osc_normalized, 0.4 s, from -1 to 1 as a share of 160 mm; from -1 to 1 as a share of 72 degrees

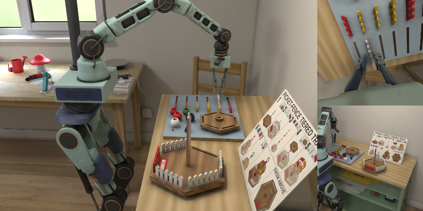R 606 250 84, 0 1 -100, -100 2 0, 24. Base. Camera 446 -1336 701, -9 91 -41, 100 9 -2

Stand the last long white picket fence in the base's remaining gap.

[-0.004, 0.000, -0.179, -0.001, 0.002, -0.007, 0.65, 0.000, 0.000, 0.000]
